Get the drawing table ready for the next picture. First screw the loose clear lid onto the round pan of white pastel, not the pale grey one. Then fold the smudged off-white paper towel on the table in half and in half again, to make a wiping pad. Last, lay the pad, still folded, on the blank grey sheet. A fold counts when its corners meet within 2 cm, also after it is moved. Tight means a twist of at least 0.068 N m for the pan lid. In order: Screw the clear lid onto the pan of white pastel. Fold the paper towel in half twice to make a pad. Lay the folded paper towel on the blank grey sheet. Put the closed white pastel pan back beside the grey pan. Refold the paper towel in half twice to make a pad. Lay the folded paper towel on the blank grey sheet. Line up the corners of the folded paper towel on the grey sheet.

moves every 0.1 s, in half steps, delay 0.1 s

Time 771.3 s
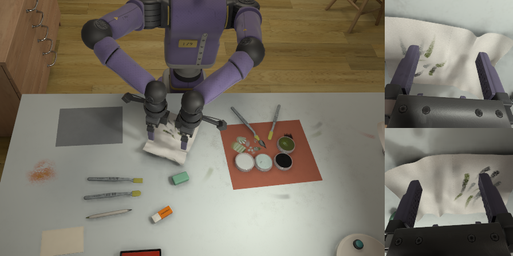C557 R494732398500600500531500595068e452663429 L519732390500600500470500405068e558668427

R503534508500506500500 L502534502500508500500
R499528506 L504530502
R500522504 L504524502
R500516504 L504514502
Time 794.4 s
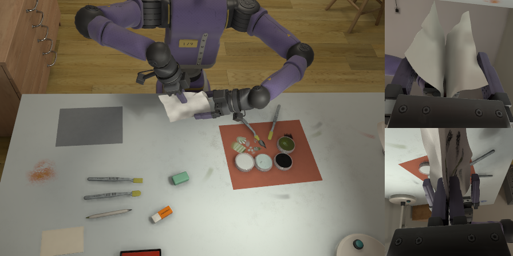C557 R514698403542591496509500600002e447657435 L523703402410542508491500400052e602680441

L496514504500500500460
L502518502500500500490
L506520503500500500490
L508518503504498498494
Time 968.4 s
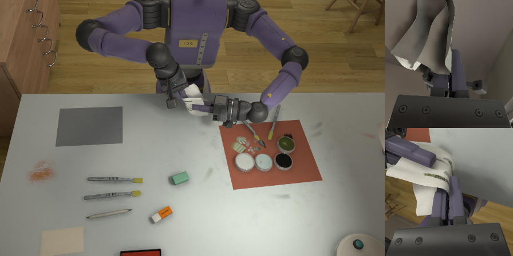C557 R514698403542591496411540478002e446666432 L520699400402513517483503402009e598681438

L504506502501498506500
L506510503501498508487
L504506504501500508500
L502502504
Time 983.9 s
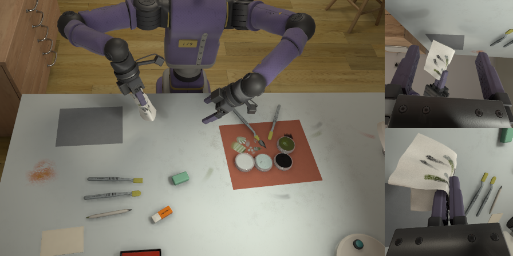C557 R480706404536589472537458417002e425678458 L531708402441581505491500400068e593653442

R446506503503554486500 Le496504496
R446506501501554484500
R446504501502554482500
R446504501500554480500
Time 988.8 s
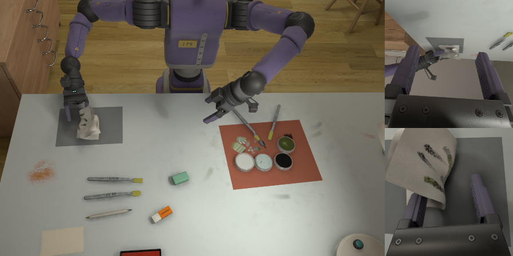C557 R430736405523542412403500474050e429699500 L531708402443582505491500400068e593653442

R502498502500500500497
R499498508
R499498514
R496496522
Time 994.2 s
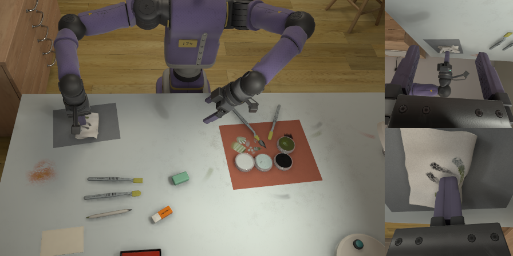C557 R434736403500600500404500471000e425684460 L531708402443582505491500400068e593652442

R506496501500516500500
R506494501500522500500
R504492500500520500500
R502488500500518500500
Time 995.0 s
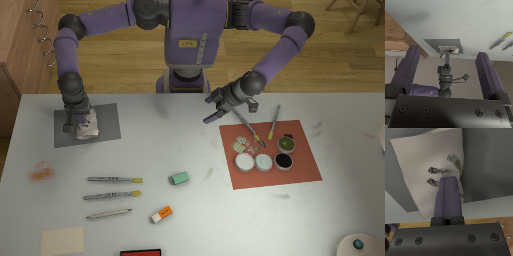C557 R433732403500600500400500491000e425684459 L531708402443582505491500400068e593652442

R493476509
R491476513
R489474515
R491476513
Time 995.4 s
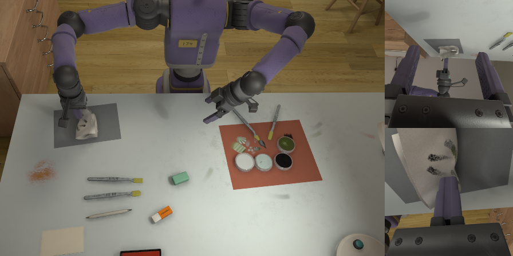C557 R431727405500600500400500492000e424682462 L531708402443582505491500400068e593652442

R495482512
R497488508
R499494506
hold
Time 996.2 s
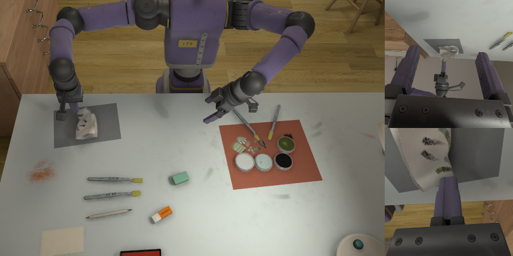C557 R430724407500600500405500468000e423681463 L531708402443582505491500400068e593652442

R502498502500392500500
R502498502500392500500
R502498502500394500500
R502498502500394500500
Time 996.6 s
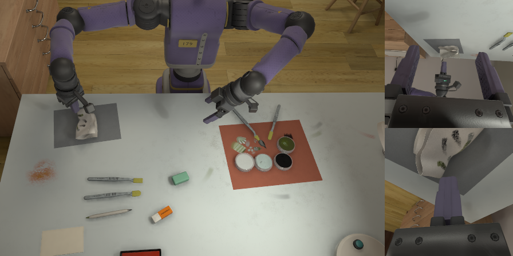C557 R430723407500600500460500408000e424681463 L531708402443582505491500400068e593652442

R502498502500392500500
R502500502500392500500
R502500504500392500500
R502498504500394500500
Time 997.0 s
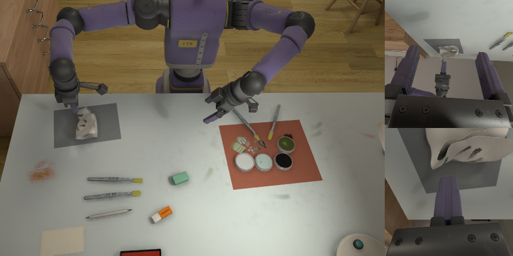C557 R430724407500600500540500408000e423681463 L531708402443582505491500400068e593652442

R502496502500394500500
R502498502500394500500
R502500502500400500500
R501500506500438500500
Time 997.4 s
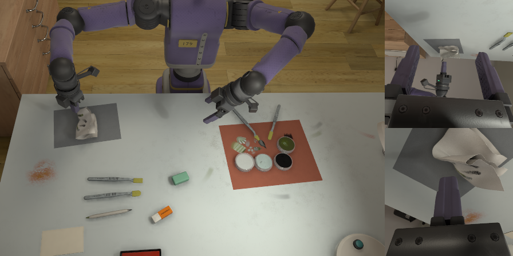C557 R430724407500600500594500466000e423681463 L531708402443582505491500400068e593652442

R499502508500478500500
R497506510
R497508512
R497506512
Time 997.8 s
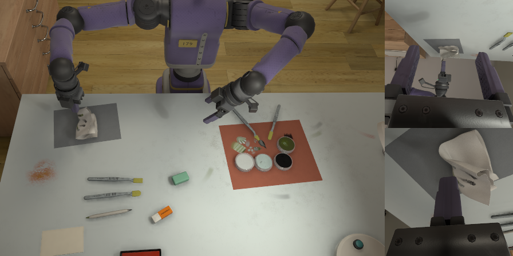C557 R429725408500600500599500485000e423681465 L531708402443582505491500400068e593652442

R499504510
R499502506
hold
hold
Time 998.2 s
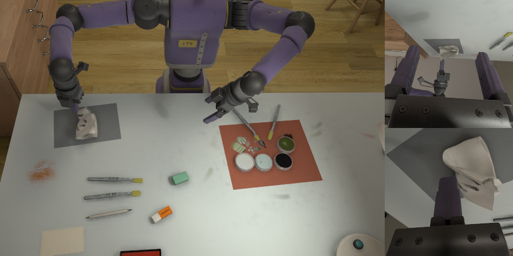C557 R428726409500600500599500484000e423680466 L531708402443582505491500400068e593652442

hold
R506500501
R508500499
R510504497
R510506497
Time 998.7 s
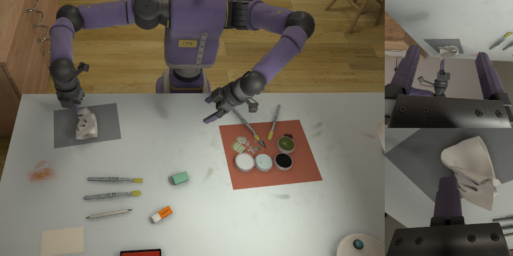C557 R429726408500600500599500484000e423681465 L531708402443582505491500400068e593652442

R508510499
R508512501
R506514504
R502514504
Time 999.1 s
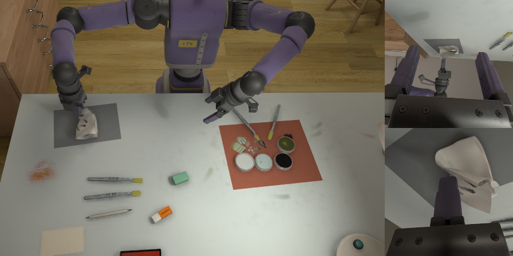C557 R431729408500600500599500484000e423682464 L531708402443582505491500400068e593652442

R502512504
R502510504
R501510506
R501510506
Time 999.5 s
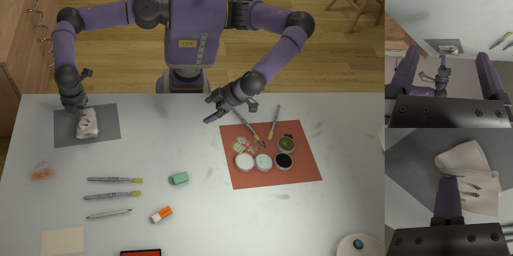C557 R431732408500600500599500484000e423682465 L531708402443582505491500400068e593652442

R502506504
R502502502
R502502502
hold
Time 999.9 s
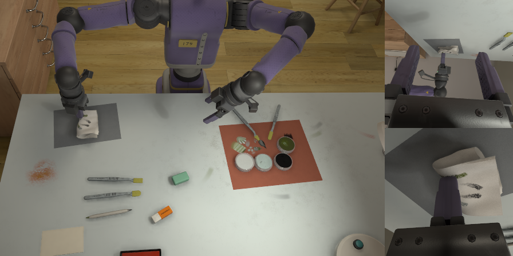C557 R431734408500600500599500484000e423682465 L531708402443582505491500400068e593652442

hold
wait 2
R502502502
R502504504
R502506504
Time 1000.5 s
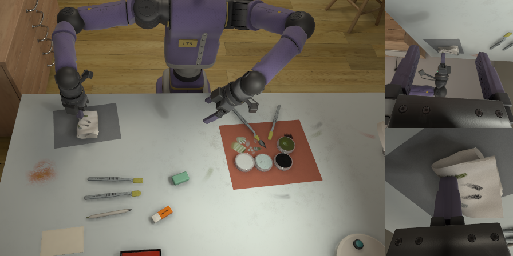C557 R431735408500600500599500484000e423682465 L531708402443582505491500400068e593652442

R500508504
R500508504
R502506504
hold
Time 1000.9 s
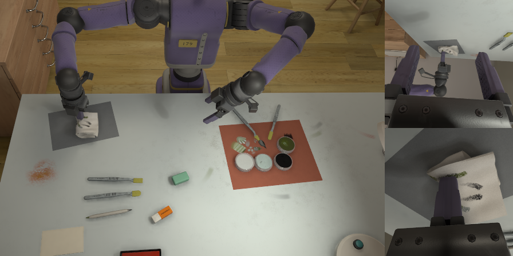C557 R431736409500600500599500484000e423682465 L531708402443582505491500400068e593652442

hold
hold
L494502503494508499497
R502500502 L481506506486516501500
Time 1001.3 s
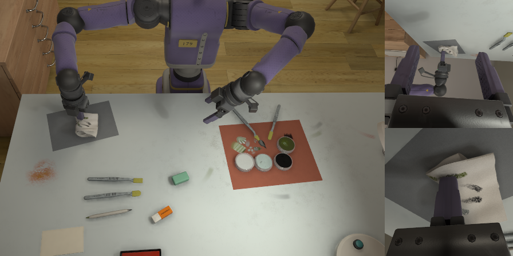C557 R431737409500600500599500484000e423682465 L531708402443582505489498401068e592652441

L465510509474528504500
L453514510463540505500
L447516509459544505500
L443516511457546504495
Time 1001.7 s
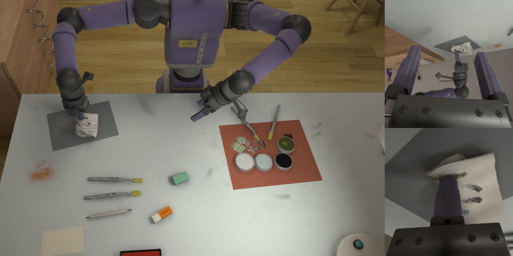C557 R431737409500600500599500484000e423682465 L521711403441581501463474411065e589654438

L443516511456548502500
L443516511456548502500
L443518511456548502500
L443518511456548500500
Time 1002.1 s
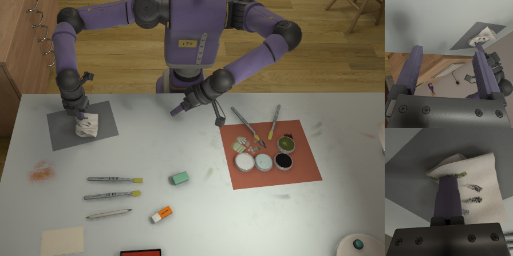C557 R431737409500600500599500484000e423682465 L507715405440580496435448444060e581656434

L443516511454546500500
L443516511454546500495
L443518511454546498500
L443516511454546498500
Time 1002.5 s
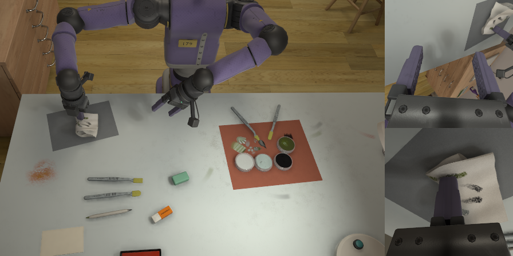C557 R431737409500600500599500484000e423682465 L494720407438578491423437491056e570657431

L443516511454546498500
L443518509452546496500
L443516511452544496500
L443516511452544494495
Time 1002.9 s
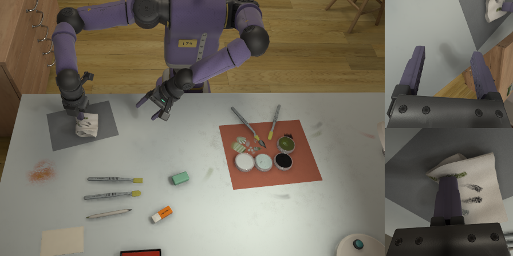C557 R431737409500600500599500484000e423682465 L480724409436575486427445540055e556658430

L443516511452544494500
L443516511452544494500e452528502
L445516511451544492500e466550493
L445518509453542492500e464556495
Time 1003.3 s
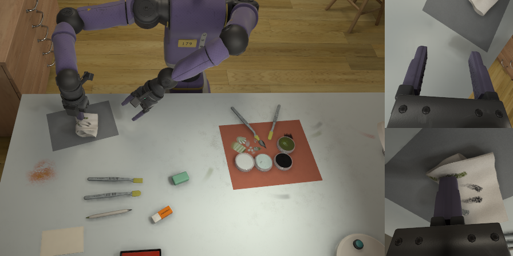C557 R431737409500600500599500484000e423683465 L467728411435573481445471578050e545663431

L447518509457538492500e462552501
Re503506492 L453518508460532493500e466552503
R502498502 L464522503472522496500e478560502
L474524500486510499500e488576499
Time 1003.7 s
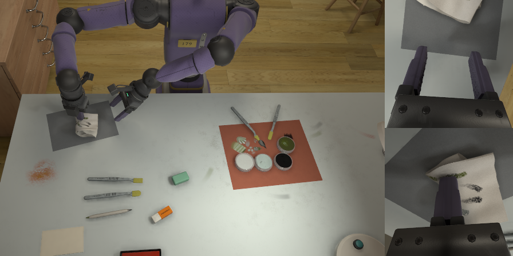C557 R431737409500600500599500484000e423682465 L456732412433571478466497594050e538674431

L482524498494504499500e494578501
L492524497e496564506
L498520500e495546508
L502514500e496530506
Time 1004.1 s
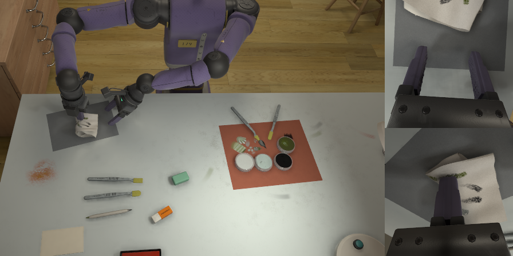C557 R431737409500600500599500484000e423682465 L452738411433571478468500595050e538688432

L502508502e496518506
L502504504e496512504
hold
hold
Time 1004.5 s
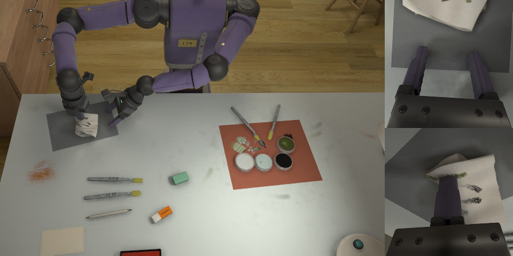C557 R431737409500600500599500484000e423683465 L452739411433570477468500595050e538690432

hold
R500498502
R500496502
R498494502
R496492502
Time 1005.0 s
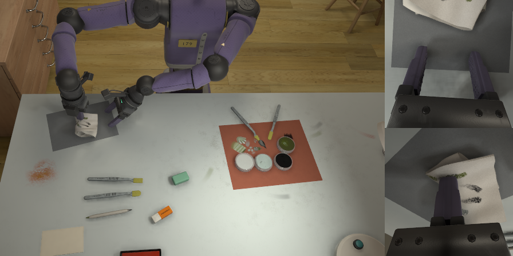C557 R430736409500600500599500484000e423683465 L452739411433570477468500595050e538690432

R494490501
R494492501 L504504504
R494494501
R494494499
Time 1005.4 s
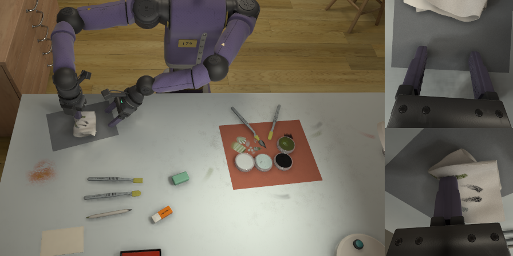C557 R428735409500600500599500484000e423682465 L452739411433570477468500595050e538690432

R494494499
R494496501
hold
R498498502
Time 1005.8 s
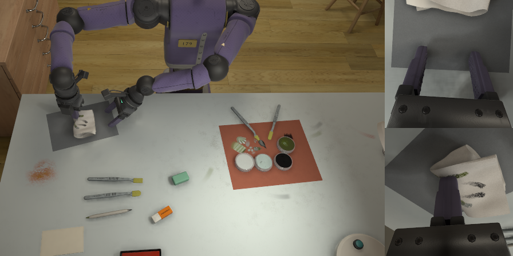C557 R427734408500600500599500484000e423682465 L452739411433570477468500595050e538690432

hold
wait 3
R500498502
R496500502500496500500
R494500501
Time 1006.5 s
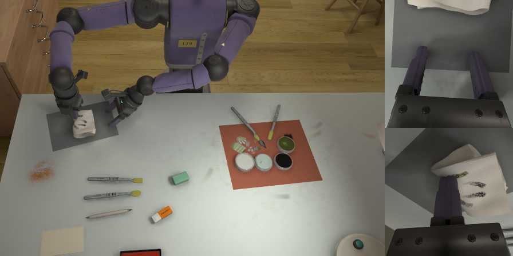C557 R426734408500600500599500485000e423682464 L452739411433570477468500595050e538690432

R492500501500496500500
R492500501500494502500
R494500501500494502500
R494502501500496500500
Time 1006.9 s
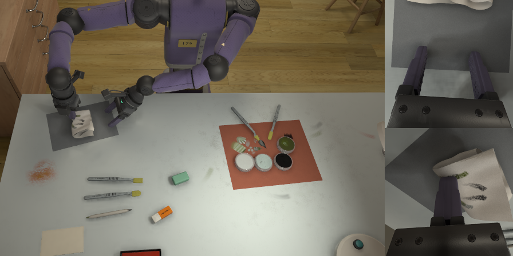C557 R424735408500600500599500489000e423683464 L452739411432570477468500595050e538690432

hold
R500500502500498500500
R500500502
hold
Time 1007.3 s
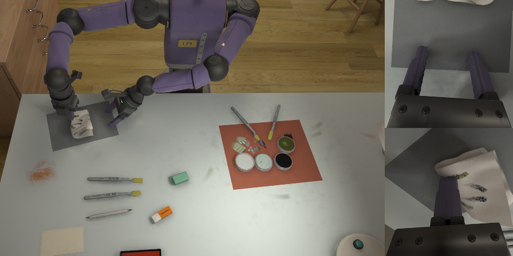C557 R423735407500600500600500491000e423683464 L452739411432570477468500595050e538690432

hold
hold
R502502504
R502504504500502500500
R504504502500504500500
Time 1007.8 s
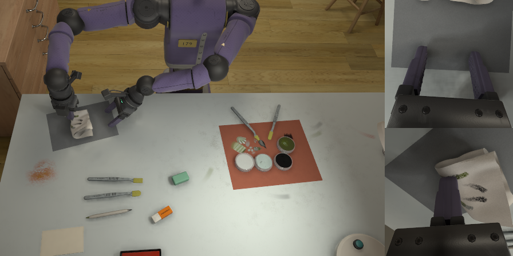C557 R423735408500600500600500490000e423683464 L452739411432570477468500595050e538690432

R504506502
R502506502498502502500
R502504502498504502500
R502504502500502500500
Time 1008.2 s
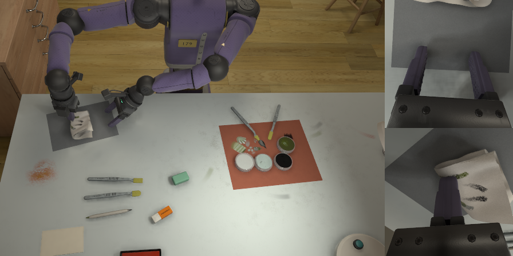C557 R423737408500600500599500488000e423683464 L452739411432570477468500595050e538690432

R502502502
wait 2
R502502502
hold
R502502502
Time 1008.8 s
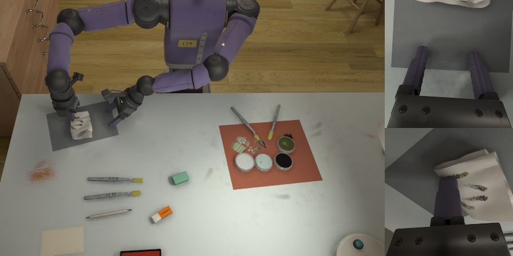C557 R423737408500600500599500488000e423683464 L452739411432570477468500595050e538690432

R502502502
R502500502
R502496502
R502490502
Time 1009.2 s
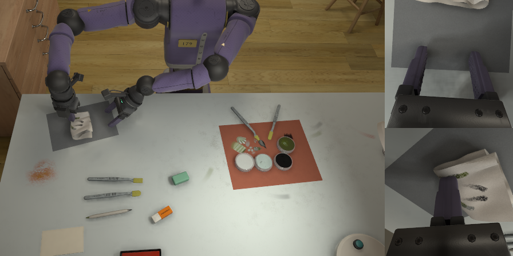C557 R424737408500600500599500488000e423683464 L452739411432570477468500595050e538690432

R502484504
R502480504500502500500
R502478504500504500500
R503476508500506500500
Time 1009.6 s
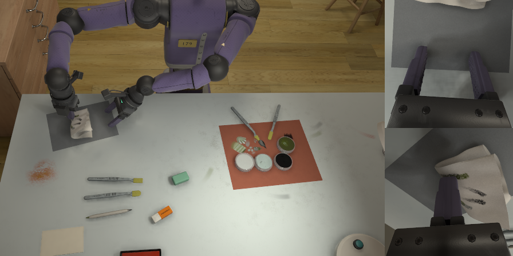C557 R423734408500600500599500487000e423682464 L452739411433570477468500595050e538690432

R505472510500508500500
R505468512500510500500
R505466512500510500500
R505468512500510500500
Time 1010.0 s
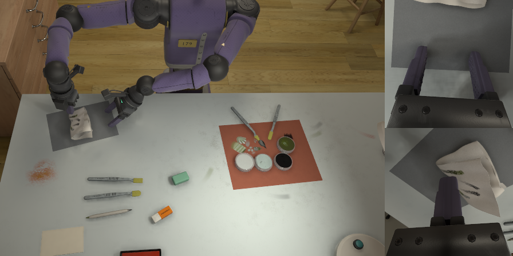C557 R424728410500600500598500480000e423680467 L452739411433570477468500595050e538690432

R503472512500510500500
R503480510500506500500
R503486506500504500500
hold
